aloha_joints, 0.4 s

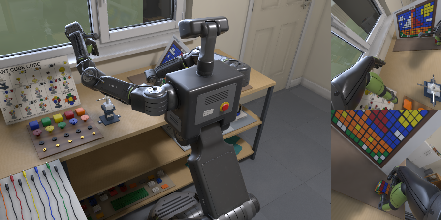R joints 84 8 -114 72 78 -98 160, 501 -120 39, 1 1 -100, -5 -100 -1, 29, tips 16 16 107, 16 77 108, 7 43 74, -10 40 66, -22 39 60. L joints 86 29 -43 47 77 -89 -35, 652 255 338, 0 -1 -100, -67 74 -1, 96, tips 15 12 123, 21 -106 124, 4 -106 125, -13 -107 122, -28 -104 102. Torso joints 409. Base. Camera -831 734 1086, 69 -44 -58, -52 -85 3
[1.509, 0.502, -0.751, 0.820, 1.338, -1.545, -0.605, 1.00, 0.015, 0.012, 0.123, 0.021, -0.106, 0.124, 0.004, -0.106, 0.125, -0.013, -0.107, 0.122, -0.028, -0.104, 0.102, 1.459, 0.145, -1.995, 1.250, 1.361, -1.708, 2.787, 0.30, 0.016, 0.016, 0.107, 0.016, 0.077, 0.108, 0.007, 0.043, 0.074, -0.010, 0.040, 0.066, -0.022, 0.039, 0.060, 0.409, 0.000, 0.000, 0.000]

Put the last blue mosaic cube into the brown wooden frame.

[1.509, 0.502, -0.751, 0.820, 1.338, -1.546, -0.605, 1.00, 0.015, 0.012, 0.123, 0.021, -0.106, 0.124, 0.004, -0.106, 0.125, -0.013, -0.107, 0.122, -0.028, -0.104, 0.102, 1.445, 0.139, -1.999, 1.236, 1.351, -1.699, 2.787, 0.31, 0.016, 0.016, 0.108, 0.016, 0.078, 0.108, 0.007, 0.043, 0.074, -0.010, 0.040, 0.065, -0.021, 0.039, 0.060, 0.409, 0.000, 0.000, 0.000]
